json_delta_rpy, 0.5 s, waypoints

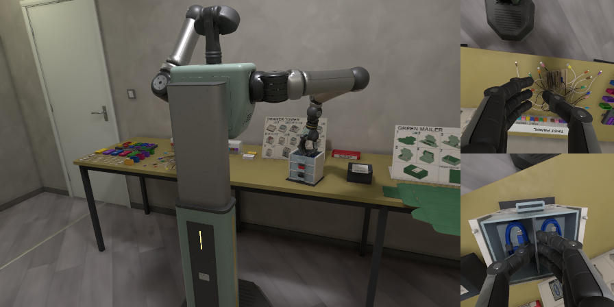R 499 -325 148, 5 13 -99, 30 94 14, 0, tips 0 -11 144, 23 6 147, 0 7 146, -23 7 146. L 398 331 334, 1 1 -100, -1 100 1, 15, tips 0 17 144, 23 -15 146, 0 -16 146, -23 -15 146. Base. Camera -991 -457 659, 88 34 -32, 35 -94 -4

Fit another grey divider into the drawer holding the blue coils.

{"right": {"position": {"x": -2.8, "y": 0.3, "z": 18.8}, "rotation": {"roll": -0.7, "pitch": 0.2, "yaw": 0.5}, "grip": 0.13, "thumb": {"thumb_x": 0.0, "thumb_y": -7.4, "thumb_z": 0.9}, "index": {"index_x": 0.0, "index_y": 9.3, "index_z": 0.1}, "middle": {"middle_x": 0.0, "middle_y": 9.3, "middle_z": 0.1}, "ring": {"ring_x": 0.0, "ring_y": 9.3, "ring_z": 0.1}}, "left": {"position": {"x": 0.2, "y": 0.0, "z": 0.0}, "grip": 0.13, "thumb": {"thumb_x": 0.0, "thumb_y": 0.1, "thumb_z": 0.0}, "index": {"index_x": 0.0, "index_y": -0.1, "index_z": 0.0}, "middle": {"middle_x": 0.0, "middle_y": -0.1, "middle_z": 0.0}, "ring": {"ring_x": 0.0, "ring_y": -0.8, "ring_z": 0.1}}}
